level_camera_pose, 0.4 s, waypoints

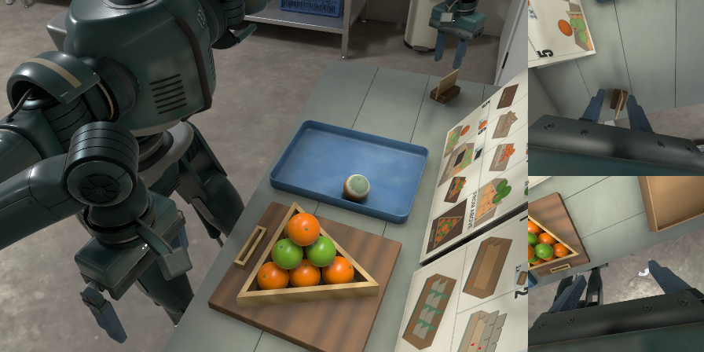R -161 503 332, 0 100 0, -50 0 -86, 110. L 409 624 1037, 0 100 -1, -66 1 76, 40. Base. Camera 781, -3 69 72, 100 5 0
R460626333500600500450500414110 L602656509500600499434501576040 B500500500

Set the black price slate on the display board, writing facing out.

L613664528500600499435501576040
